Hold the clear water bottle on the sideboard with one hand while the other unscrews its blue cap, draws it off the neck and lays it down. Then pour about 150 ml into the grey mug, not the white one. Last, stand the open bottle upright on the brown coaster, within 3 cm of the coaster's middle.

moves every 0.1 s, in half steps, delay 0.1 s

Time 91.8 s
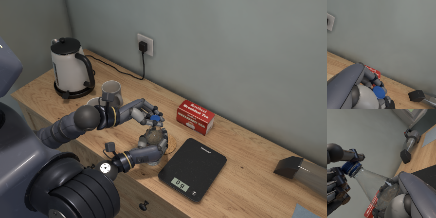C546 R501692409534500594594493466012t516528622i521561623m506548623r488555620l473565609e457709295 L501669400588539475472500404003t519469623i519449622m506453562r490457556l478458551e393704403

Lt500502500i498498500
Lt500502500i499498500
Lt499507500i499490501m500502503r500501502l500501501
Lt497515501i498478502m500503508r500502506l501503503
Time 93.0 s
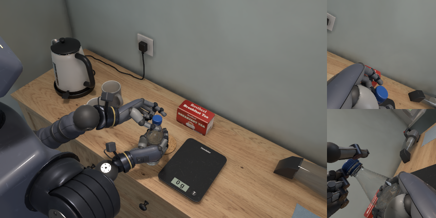C546 R501693409534500594594494466012t517528622i521563623m506548623r488555620l474564608e457709295 L500669400589539475473500404029t516484625i515423625m506457575r490460566l479461558e392704403

Rt500521494i500495499 L494502501l500500502
L494500501504504501500
L496496501507508504500
L495492503516518510500
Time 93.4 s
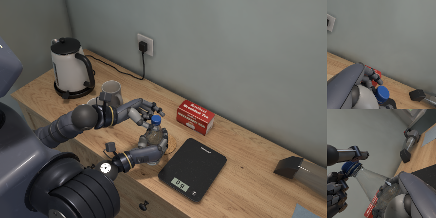C546 R501692409534500594594494466012t517528622i521562623m506548623r488555620l474564608e457709295 L499669400587541473470502405029t516484625i515423625m506456578r490460566l478461560e391704405

L497488503526532519500
Rl499500500 L499486506535542525500m500500497
L499484506537544525500m500500496e514434604
L499484504537544525500e516426596
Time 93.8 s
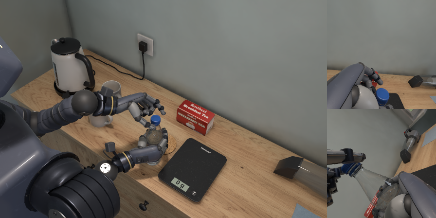C546 R501692409534500594594493466012t516528622i521562623m506548623r488555620l474565608e457709295 L498668401573559464447515416029t516484625i515423625m506456577r490460566l478461560e392697418

L500484500539546526500
L500484498539546526500
L503484497537546525500
L503486497537544525500
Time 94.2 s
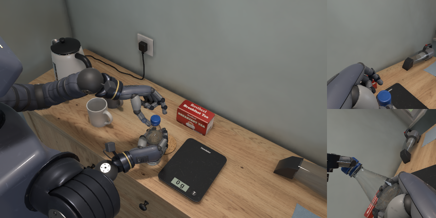C546 R501692409534500594594493466012t516528622i521562623m506548624r488555620l474565608e457709295 L498665401547581464420522445029t516484625i515423625m506456574r490460566l478461560e397681436

L503486497537544525500
L503484495537546525500
L504484493539546528500
L504486493537546525500
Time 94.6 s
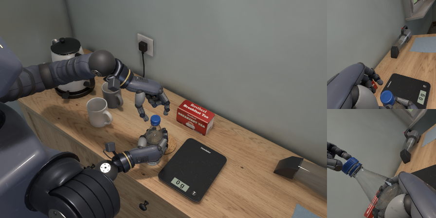C546 R501692409534500594594493466012t516528622i521562623m506548624r488555620l474565608e457709295 L497662401516597481402513485029t516484625i515423625m506456574r490460566l478461560e408660446

L504488493536550523500
Rt502521494i500496499m499491495l500499500 L501492496529560515500
L500496498517574508500
L500500500506586501500
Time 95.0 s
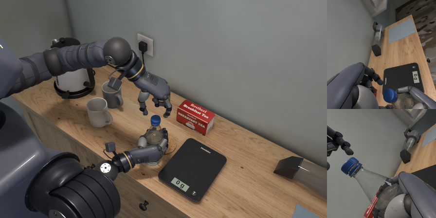C546 R501692409534500594594493466012t516528622i522562623m506548623r488555620l474565608e457709295 L497661400501600499403501524029t516484625i515423625m506456574r490460566l478461560e414650446

L500500500502592499500
L500502500500596500500
L500502498500598500500
Ri500497500m498491496l500499500 L500502498500598498500
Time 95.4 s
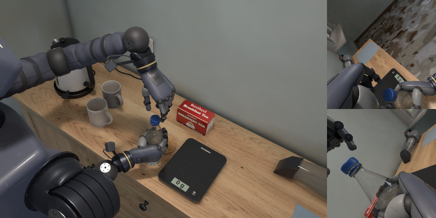C546 R501692409534500594594493466011t516528622i522562623m507548623r488555620l474565608e457709295 L497661401499600500448500586029t516484625i515423625m506456574r490460566l478461560e420648443

L499502498500596500500e549442477
L498502500500596500500e548406481
L500500502500596498500e551400469
Rm498489494e498500501 L500500498498592500500e555410451
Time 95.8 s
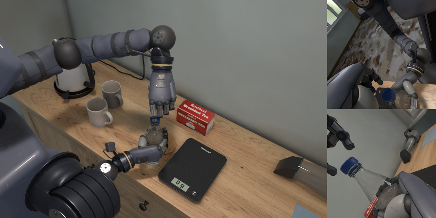C546 R501692409534500594594493466012t517528622i522563624m507548623r488555620l474565608e457709295 L497662401500600500518500598029t516484625i515423625m506456574r490460566l478461560e431632437

L500500498500588500500e556422439
Rm499491496 L502500500500568500500e540444446
Ri500494499m500496499 L500500500500540500500
L498500501500518500500e508486485
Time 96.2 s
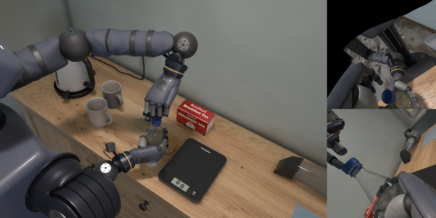C546 R501692409534500594594493466012t516528622i522564624m505548624r488555620l474565608e457709295 L498662400499600500563500578029t516484625i515423625m506456574r490460566l478461560e440620426

R498500501m500494497 L498500501
hold
hold
hold
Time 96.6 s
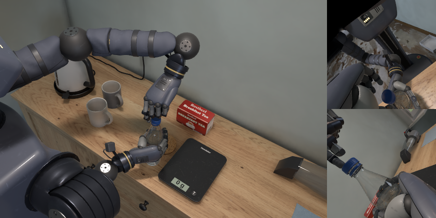C546 R501693409534500594594493466012t516528622i522564624m504548623r488555620l474565608e457709295 L497662401499600500565500576029t516484625i515423625m506456574r490460566l478461560e440619426

hold
L500510498t500498500i500502500
L502518499t500495499i500504500m500500499r500500499l500500499
L502520499t500498500i500502500m500500499r500500499l501500500
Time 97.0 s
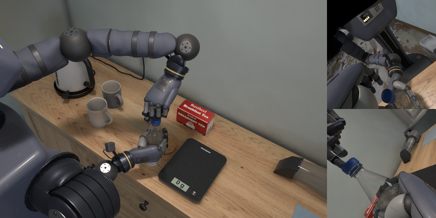C546 R501693409534500594594493466012t516528622i522564624m504548623r488555620l474565608e457709295 L498664400499600500565500576026t516482624i515424625m506456574r490460566l478461560e441620425

L500516500t500494500i500505500l500500499
L498510500t499501500i499499500m500500501r500500501l501500500
hold
Li500498500l500500501
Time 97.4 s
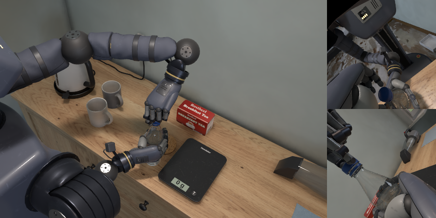C546 R501693409534500594594493466012t516528622i522564624m504548623r488555620l474565608e457709295 L498666400499600500565500576024t515480624i515425625m506456574r490460566l479461559e441621426

Lt500496500i500504500
hold
Li500504500
Lt500496500i500504500
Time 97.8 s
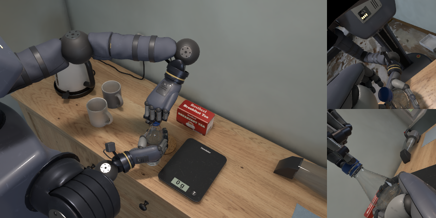C546 R501693409534500594594493466012t516528622i522564624m504548623r488555620l474565608e457709295 L498666400499600500565500576020t515477624i515428625m506456575r490460567l478461560e441621426

Li500504500
Lt500496500i500504500
Rm500495498l499499500 Lt500499500i500501500
Lt500494499i501507499m500500498r500500498l501500499
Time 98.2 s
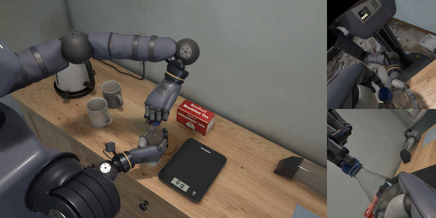C546 R501693409534500594594493466012t516528622i522564624m504548624r488555620l474565608e457709295 L498666400499600500565500576016t515475624i515431626m506456575r490460567l478461560e441621426

Lt501487497i502513497m500500497r500500497l501500497
Lt501483495i502516495m500500497r500500497
L500500500500492500500m500500497r500500497l501500497
L500498500500454498500t501482495i502517495m500500497r500500497l501500497
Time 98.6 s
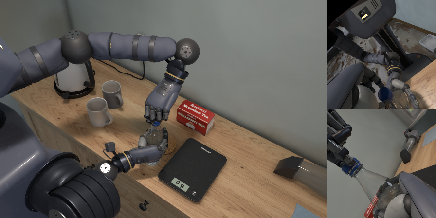C546 R501692409534500594594493466012t516529622i522564624m504548624r488555620l473565608e457709295 L498666401499600500563500578014t515474624i515433625m506456571r490460563l479461557e440621426

L500498500500414498500m500500497r500500497e440500572
L498498501498396500500m500500497r500500497l500500498
L496498501498390500500m500500497r500500497l500500498e414490578
L499498498498390500500
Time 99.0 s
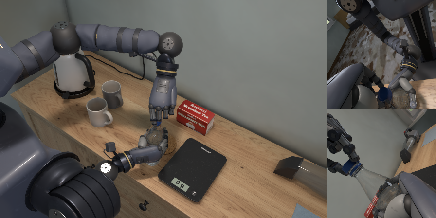C546 R501693409534500594594494466012t516529622i522564624m504548624r488555620l473565608e457709295 L498666401499600501497499600014t514473624i515433625m507456567r490460560l479461554e425621442

L500496498500392498500t503483495m500500497r500499498l500499498e414456551
L500496498500398498500t503485496i502514496m500500497r500499498
L499496498499404498500t503487497i501512497e444412509
L499498498497414497500t502489498i501511498m500499498r499499499l500499499
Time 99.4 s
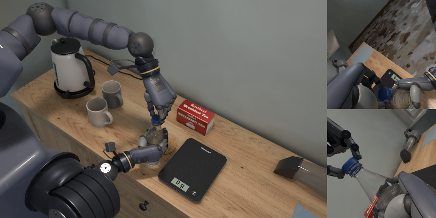C546 R501693409534500594594493466012t516529622i522564624m504548624r488555620l473565608e457709295 L498666400500600501429499570014t515473624i515433625m507456564r490459557l479460552e410608449

L500498498498424500500e481390467
L502498499498432500500i502512497r500499499l500499499
L502498499500434500500t503488497r500498499
L501498496500434500500e520384398
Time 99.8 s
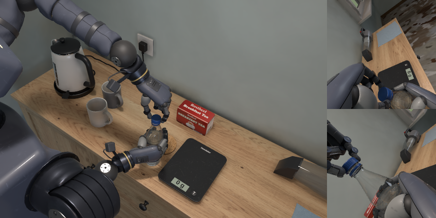C546 R501693409534500594594493466012t516529622i522564624m504548624r488555620l473565608e457709295 L498666400500600500403500525015t515474624i515433626m507455562r490458556l478459551e409584438

L499498498500436500500
L498498500498436500500e523440419
L500498500498422500500e524488467
L501500502500406500500e535524498
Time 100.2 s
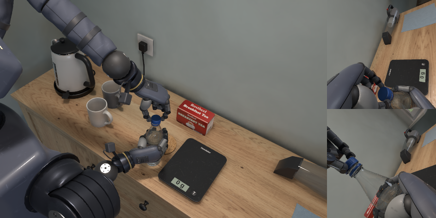C546 R500692409534499594594493466012t515529622i522564624m504548624r488555620l473565608e457709295 L497666400499600500403499474014t516473624i515432626m507455562r490457556l478459551e414571422

L501498502500396498500t501488497i501514496e550548508
L502496499500390498500t501486496i502516495e564564507
L501498496500390500500t501484496i502517495e573582505
L500498498500390500500i503517495e576596502
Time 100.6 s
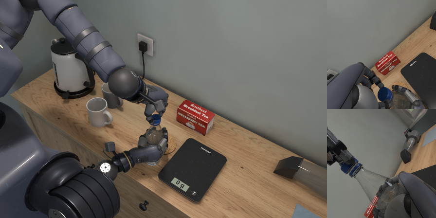C546 R501692409534500594594493466012t516529622i522564624m504548624r488555620l473565608e457709295 L498665400501600500450500413014t515473624i515433625m507455562r490457556l478459551e426584424

L500498500500390500500e575610497
L498500500500390502500t502483495e569614488
L497502497500422502500
L497500497500466502500
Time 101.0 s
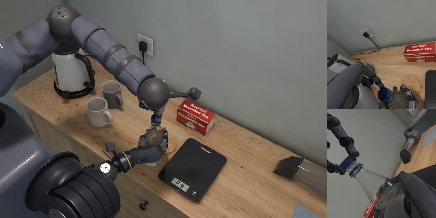C546 R501693409534500594594493466012t516529622i522564624m504548624r488555620l473565608e457709295 L498665400501600501521500402014t516473624i515433625m507455562r490457556l478459551e439604422

L497496497
L496494499
hold
hold
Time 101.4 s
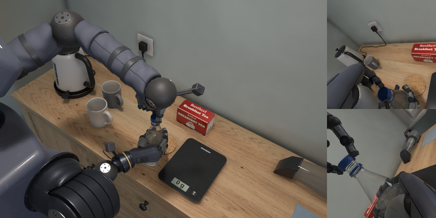C546 R500692409534500594594493466012t516529622i522564624m504548624r488555620l473565608e457709295 L498664400500600500524500403014t516473624i515433625m507455562r490457556l478459551e440604421

hold
hold
L498490500
L498482501
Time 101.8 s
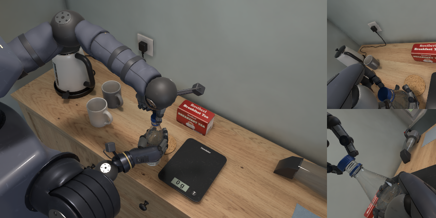C546 R501692409534500594594493466012t516529622i522564624m504548624r488555620l473565608e457709295 L498663400500600500524500403014t516473624i515433625m507455562r490457556l478459551e439603421

L483474512500506500500
L463470526500512500500
L435474546500520500500
L413486563500526500500e410468577
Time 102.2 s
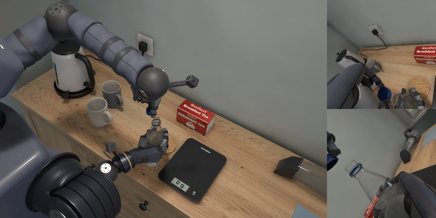C546 R501693409534500594594493466012t516529622i522564624m504548624r488555620l473565608e457709295 L493658404500600500518500402014t516473624i515433625m507455562r490457556l478459551e435601425

L401496571500528500500e387442568
L399504570500528502500e379446559
L399508568500530502500e372476562
L401512571500530502500e366504563
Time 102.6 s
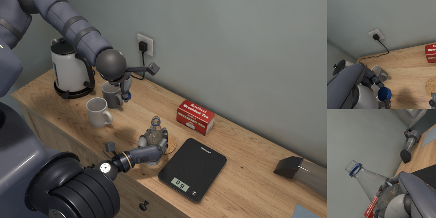C546 R501692409534500594594493466012t516529622i522564624m504548624r488555620l473565608e457709295 L469658421500600500493500400014t516473624i515433625m507455562r490457556l478459551e405591444

L400514573500530500500e355518556
L398514572500530500500e344526543
L399512570500530500500e334544530
L401514569502528500500e327560516
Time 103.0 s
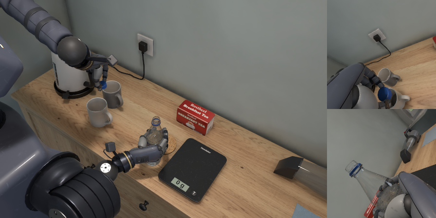C546 R501693409534500594594493466012t516529622i522564624m504548624r488555620l473565608e457709295 L447661437501600500471500404014t516473624i515433625m507455562r490457556l478459551e371597454

L404522567501526502500e330564496
Rt502520495i499493498l499499500 L411534563500524502500e345566477
Re510500500 L426558552500518500500e377568471
R500496500 L441582541500510500500
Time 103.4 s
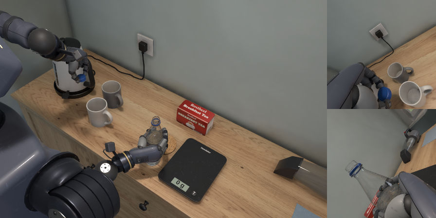C546 R500692409534500594594493466012t516528622i521563623m504548624r488555620l473565608e457709295 L430667449500600500456500410014t516473624i515433625m507455562r490457556l478459551e345607452

R501488504498500500500e521502505 L453598534
R497482512497496497500e531504509 L460608531
R491490531494490492500e553504519 L465614527
R484502552489482487500e577504533 L471614520
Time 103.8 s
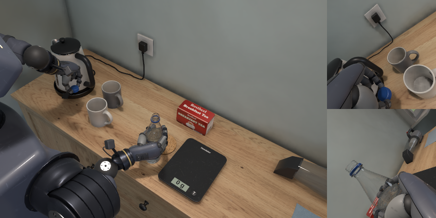C546 R500690411532500595594491468012t515528622i521563623m504548624r488555620l472565608e462709296 L420690457500600499453499412014t516473624i515433625m507455562r490457556l478459551e331621447

R479508571486478482500e578502545 L483614512
R477510581484474480500e557500553 L495614505e520548513
R473506586484472480500e538498554 L500594502e524544512
R471500588484472480500e532496557 L498570500e520530509
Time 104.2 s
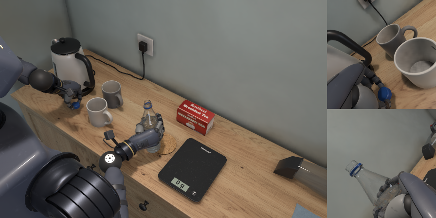C546 R494693430514507599596474489012t515528622i521563623m504548624r488555620l472565608e478710309 L417716459500600499453499412014t516473624i515433625m507455562r490457556l478459551e333632449

R471496588485472478500 L499540498
R471496588485472478500 L500520498t501488497i502513496
R471496588484472480500 L502506500t500496499i500505499
R470496590484474480500 Lt500501500i500499500
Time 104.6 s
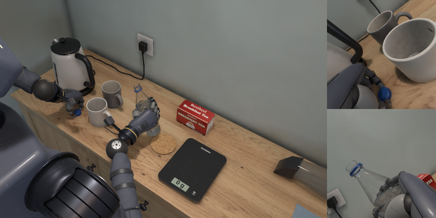C546 R488693447498516599591460509012t516528622i521563623m504548624r488555620l472565608e483708319 L417722459500600500453500412014t516474624i515433625m507455562r490457556l478459551e335635450

R470496590484474480500 L500500500t500502500i500497500
R470498590483472477500 Lt500502500i500496500
R471502588483472477500 Lt500504500i500496500
R472504584485474478500 Lt500509500i500490500m500501505r500502504l500500503
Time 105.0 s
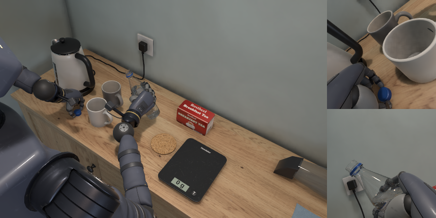C546 R481693466482528594580449531012t516528622i521563623m504548624r488555620l472565608e489703335 L417722459500600500453500412019t516476624i515430625m507455562r490457556l478459551e335635450

R480506565487480476500 L498494500i500489500m500501506r500501503l500501503
R485508544488486474500t501520494i500495499m501494497l500498500 L498484500i500490500m500500507r500502507l501502506
R493512521490494473500 L496460499i500498500m500500506r500500504l500501503
R497514505492498471500 L492434498i500502500m500500505r500500504
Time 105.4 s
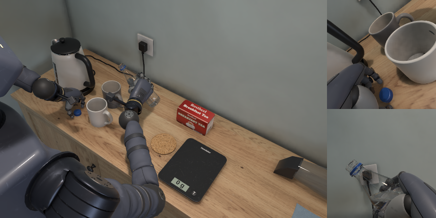C546 R477696479477541588563438546012t516529622i521563623m504548624r488555620l472564608e494696348 L416718459500600500453500412032t515485624i515418625m507456570r490459562l478460556e333633449

R499516498493500470500 L482414500i500503500r500500502l500500502
R499516498493500470500 L473404502i500502500m500500502r500500502
R498518500493500470500 L467404502r500500502
R498520500492500471500t500520495 L465410502500502500500r500501501l501500501
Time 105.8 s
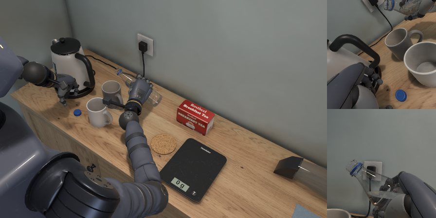C546 R477700479486549586550429549012t516529622i521563623m504548624r488555620l472564608e495695349 L412701459500600500453500412031t515485624i515421625m507456574r490459565l478460558e324629444

R498516500493500478500 L470430503r500501501l501500501
R498510500495500485500 L481452502
R498504500498500491500 L492476500l500501501
L498492500
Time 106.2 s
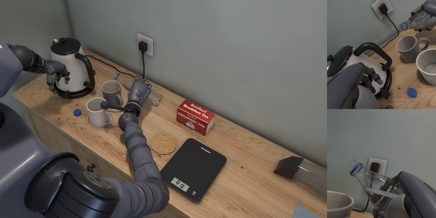C546 R477704479494553585539424551012t516528622i521563623m504548624r488555620l472564608e496694350 L407688460500600500452500412031t515485624i515421625m507456574r490460566l479461559e314628434

hold
hold
R501498496499500496500
R503500495498500493500
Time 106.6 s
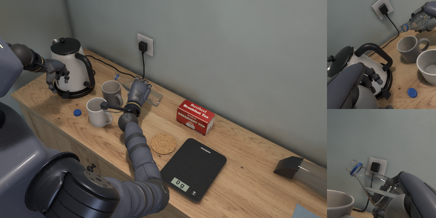C546 R477704479494553585539423551012t516528622i521563623m504548624r488555620l472564608e496694350 L407687460500600500452500412031t515485624i515421625m507456574r490460566l479461559e314628434

R508506494497500487500t499521494m501494498l501498500
R510508494496500481500
R510502492495500478500
R510492492495498476500
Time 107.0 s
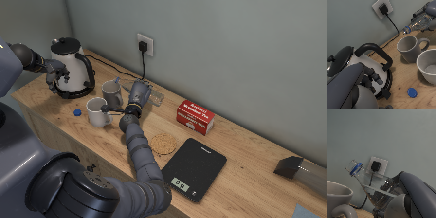C546 R478705478500555584531421552012t516528622i521563623m504549624r488555620l473564609e498693349 L407688460500600500452500412031t515485624i515421625m507456574r490460566l479461559e314628434

R510488494494498474500t503529490i500486496m501488495l500499500
R507486498493500476500
R505488497495500478500
R502490499496500481500
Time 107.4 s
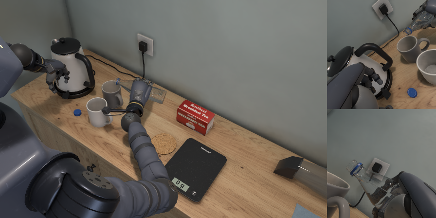C546 R481703477510557581515418556009t517529622i521560622m502547624r488555620l473563609e503691349 L407688460500600500452500412031t515485624i515421625m507456574r490460566l479461559e314628434

R500490498497500485500
R500492498496500491500
R500494498497500495500
hold
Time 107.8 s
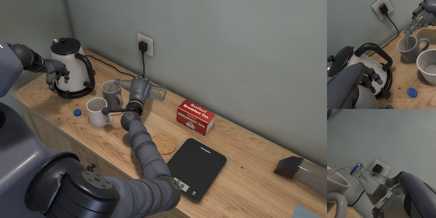C546 R481702477514558580509418557009t517528622i521560622m503546624r488555620l473563609e504689350 L407688460500600500452500412031t515485624i515421625m507456574r490460566l479461559e314628434

R500496500499500498500
hold
R500496500500500498500
R500496498500500498500
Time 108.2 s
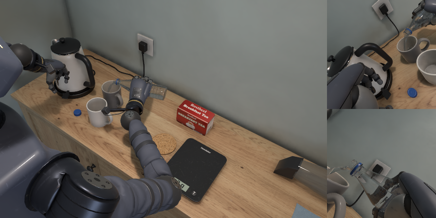C546 R481701477515557581508418557009t517528622i521559622m503546624r488555620l473563609e504689350 L407688460500600500452500412031t515485624i515421625m507456574r490460566l479461559e314628434

R500498498499500498500
R500498498
R498496500499500498500
hold
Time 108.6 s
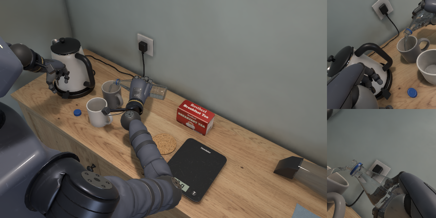C546 R481701477516557580507418557009t517528622i521559622m503546624r488555620l473563609e505689350 L407688460500600500452500412031t515485624i515421625m507456574r490460566l479461559e314628434

R500496500499500498500
R500496498
R500496498499500498500
hold
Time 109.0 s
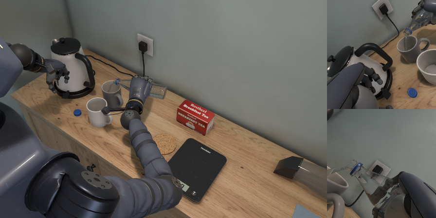C546 R481700477516558580506418558009t517528622i521559622m503546624r488555620l473563609e505688350 L407688460500600500452500412031t515485624i515421625m507456574r490460566l479461559e314628434

R500498498500500498500
R500498498
R500496500499500498500
hold
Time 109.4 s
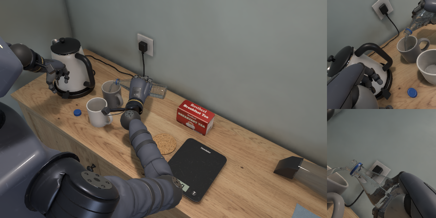C546 R481700477517557580505418557009t517528622i521559622m503546624r488555620l473563609e505688350 L407688460500600500452500412031t515485624i515421625m507456574r490460566l479461559e314628434

R499496498499500498500
R499498498
R500498498499500498500
R500498500
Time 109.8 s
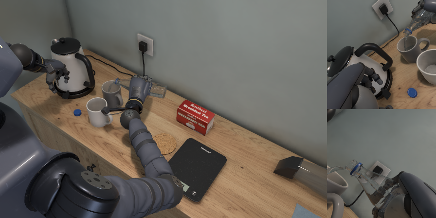C546 R481700476518557580504419558009t517528622i521559622m503546624r488555620l473563609e506688350 L407688460500600500452500412031t515485624i515421625m507456574r490460566l479461559e314628434

R500496500499500498500
hold
R500496498500500498500
R500496498500500498500
